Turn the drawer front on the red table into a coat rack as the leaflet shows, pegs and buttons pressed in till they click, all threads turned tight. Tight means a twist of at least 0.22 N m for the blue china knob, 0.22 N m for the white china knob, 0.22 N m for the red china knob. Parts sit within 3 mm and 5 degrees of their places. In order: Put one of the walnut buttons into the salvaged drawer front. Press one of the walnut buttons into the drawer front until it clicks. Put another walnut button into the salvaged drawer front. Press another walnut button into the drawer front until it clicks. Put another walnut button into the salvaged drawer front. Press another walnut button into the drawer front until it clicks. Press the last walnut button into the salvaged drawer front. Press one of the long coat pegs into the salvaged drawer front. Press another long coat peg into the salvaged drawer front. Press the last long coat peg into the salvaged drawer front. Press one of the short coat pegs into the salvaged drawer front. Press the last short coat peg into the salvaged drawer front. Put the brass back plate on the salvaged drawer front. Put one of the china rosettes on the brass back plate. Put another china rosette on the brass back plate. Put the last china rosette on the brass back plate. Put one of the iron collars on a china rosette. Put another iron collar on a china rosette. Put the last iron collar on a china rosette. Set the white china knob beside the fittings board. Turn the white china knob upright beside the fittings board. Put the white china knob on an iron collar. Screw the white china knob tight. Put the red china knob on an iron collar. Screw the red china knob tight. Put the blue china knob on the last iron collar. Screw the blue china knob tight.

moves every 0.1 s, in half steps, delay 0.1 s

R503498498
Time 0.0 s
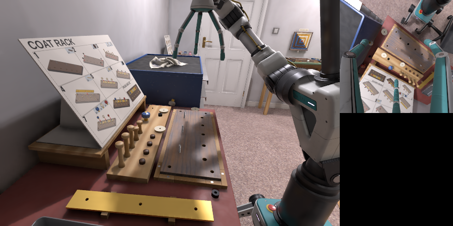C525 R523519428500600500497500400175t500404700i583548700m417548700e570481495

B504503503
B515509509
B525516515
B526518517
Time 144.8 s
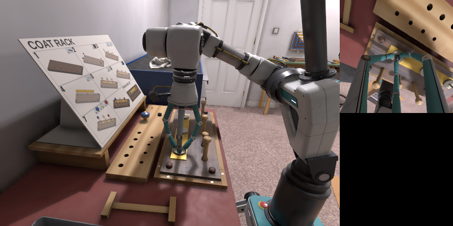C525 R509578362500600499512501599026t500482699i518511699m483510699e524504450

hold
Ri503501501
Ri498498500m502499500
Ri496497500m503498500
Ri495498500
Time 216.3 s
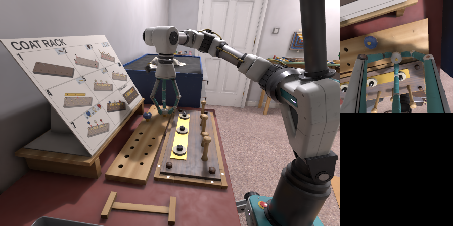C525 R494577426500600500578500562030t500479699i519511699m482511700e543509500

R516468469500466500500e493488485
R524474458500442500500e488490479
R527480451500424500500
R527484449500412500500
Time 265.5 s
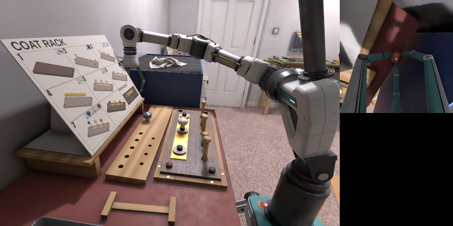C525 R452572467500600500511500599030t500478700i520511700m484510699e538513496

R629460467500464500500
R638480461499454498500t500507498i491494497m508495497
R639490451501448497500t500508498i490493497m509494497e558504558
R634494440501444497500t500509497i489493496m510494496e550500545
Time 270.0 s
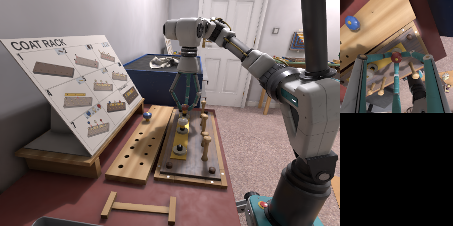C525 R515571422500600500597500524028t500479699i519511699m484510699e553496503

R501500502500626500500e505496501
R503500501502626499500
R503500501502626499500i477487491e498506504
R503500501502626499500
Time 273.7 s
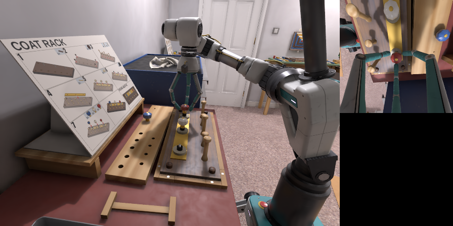C525 R515570423500600500414501550042t500473700i523513699m476513700e543518504

R501498497501368502500e499508503
R501498497500376500500t500504500i498499500m503499500e504496502
R501496497500416500500t500506500i496498500m505498500
Rt500506500
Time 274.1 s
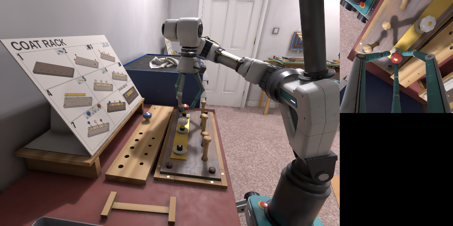C525 R515570423500600500403500475038t500475700i522513699m478513700e542518504

R502498499500492500500t500506500i496498500m505497500
R503498498500510500500t500501499i496498500m505497499
R502498499500550500500i500499500m501500499
R501498497500592500500t500509497i492495497m509494497
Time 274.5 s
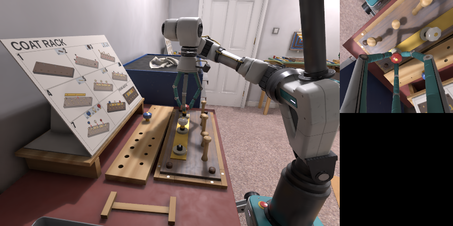C525 R515570423500600499405500470032t500478700i519511700m481512700e543518504

R501498497502622499500t500516496i483491494m516489494e512478504
R502498496500632500500t500521494i476489491m522485491
R501498497500634500500
R502498499500634500500t500519494m522485491e514478503
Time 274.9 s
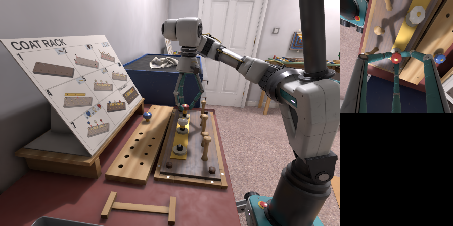C525 R515570423500600500409500541028t500480699i518510699m483511699e544514505

R502498499500634500500m522484491
R502498499501634502500
R502498499500634500500e514480503
R502498499500634500500
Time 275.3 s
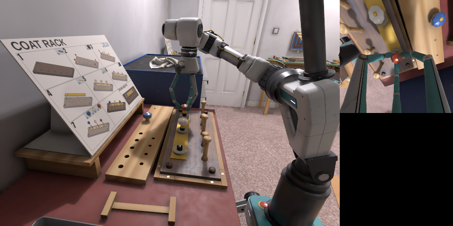C525 R515570423500600500468500595028t500480699i518510699m483511699e547510505

R502498499500634500500e515474502
R502498499500634500500
R502498499500634500500
R502498499502634499500e514472496
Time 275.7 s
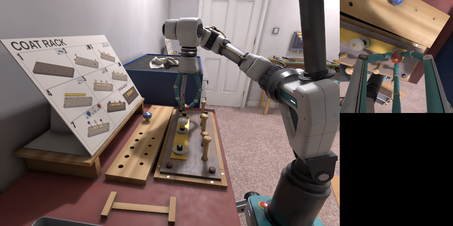C525 R515570422500600499548500588028t500480699i518510699m483511699e549505505

R502498499502634499500
R503498498502634499500
R503498498500634500500e515476498
R503498498500634500500
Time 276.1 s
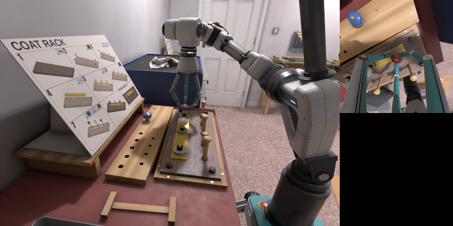C525 R515571423500600500597500524028t500480699i518510699m482511699e552499504

R503498498500634500500e520470498
R503498498500634500500i477490491m521484491
R503496498500634500500
R503498498502634499500e505490497
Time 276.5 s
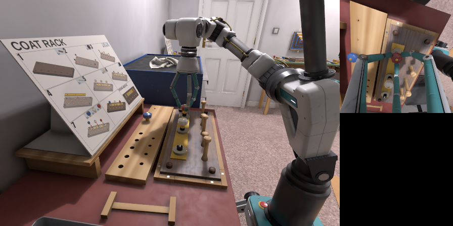C525 R515571423500600500583500445028t500480699i518511699m482511699e555493502

R502498496502634499500
R502498496500626500500e495510503
R502496496500588500500
hold
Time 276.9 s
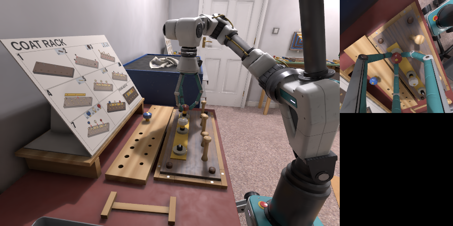C525 R515571423500600500519500402028t500480699i517511699m482510699e555493502

R501498497500514500500
hold
hold
R501496497500498500500t500514496i483491494m517489494
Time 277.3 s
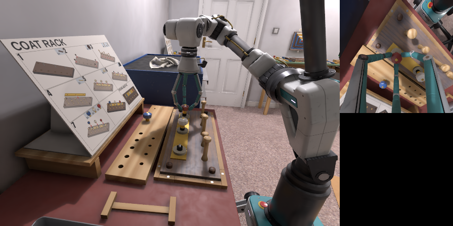C525 R515571423500600500508500400028t500480699i517511699m482510699e555493502

R501496497500496500500t500505499i494497499m506496499
R502498496500494500500t500499500i501500500m499500500
R502498496500486500500t500499500i501501500m499501500
R501498497500450500500t500499500i501501500m499501500
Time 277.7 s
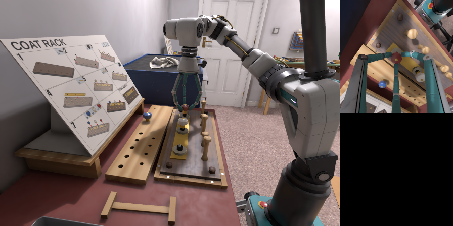C525 R515570423500600500512500401032t500478700i519512699m480511700e555493502

R501498497500408500500t500498500i502501500m499501500
R502498499500380500500t500496500i504502500m497502500
R502498499500370500500t500495500i504501500e484538512
R502498499500366500500t500497500
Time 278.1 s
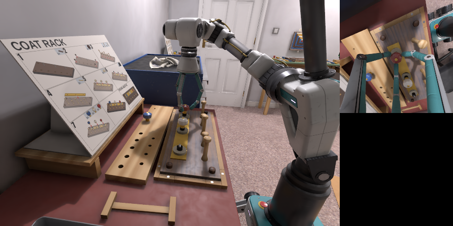C525 R515571423500600500569500427040t500474700i522514699m477513700e552499504

R501498497500366500500
R502498496500366500500m500501500e485532507
R501498497501366502500
R503496498501366502500
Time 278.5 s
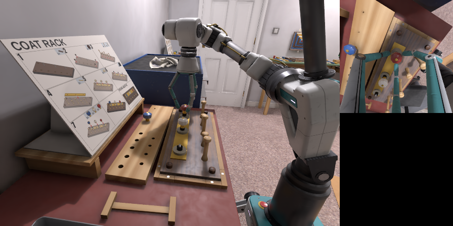C525 R515570423500600500600500502042t500472700i523514699m477514700e549504504

R503498498500366500500e487532506
R502498499500366500500
R501498497500366500500
R501498497500366500500e489530504
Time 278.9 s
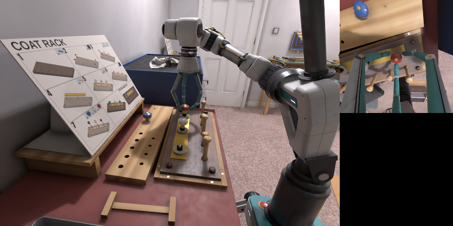C525 R515570423500600500566500575042t500472700i523514699m477514700e547509505

R501498497500366500500
R502498499500366500500
R503498498500366500500e489528502
R502498499500366500500
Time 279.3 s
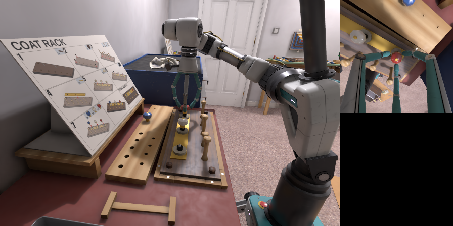C525 R515571423500600500490500599042t500472700i523514699m477514700e544514505

R502498496500366500500
R502496496500366500500e490530503
R501498497500366500500
R501498497500366500500e495522503
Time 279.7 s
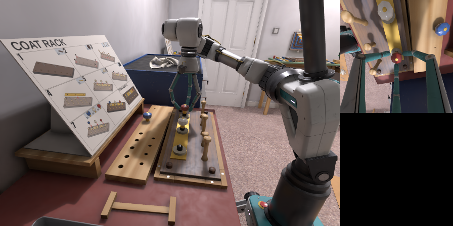C525 R515570423500600500420500560042t500472700i523514699m477514700e542518504

R502498499500366500500e502506503
R503498498500366500500e505498504
R503498498500374500500t500503500i498499501m503498500
R501498497500414500500t500505500i496498501m505497500
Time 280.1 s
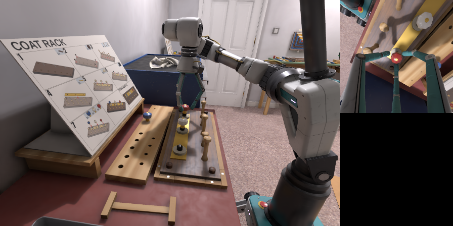C525 R515570423500600500402500483041t500473700i523514699m477513700e542519504

Rt500505500i496497500
R502496496500492500500t500505500i495497500m505497500
R503498498500510500500t500501500i495497500m501499500
R502498499500550500500t500504499i495497498m506497498
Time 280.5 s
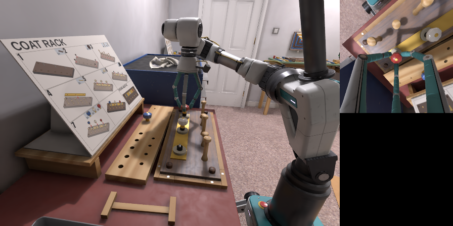C525 R515570423500600500406500466033t500478700i520512700m480511700e542520504

R502498499500592500500t500510497i487492495m514491495e510488505
R502498499500622500500t500514495i483491493m518488493
R503498498500632500500t500513496i483493494m516488494e515476505
R502498496500634500500i482493494
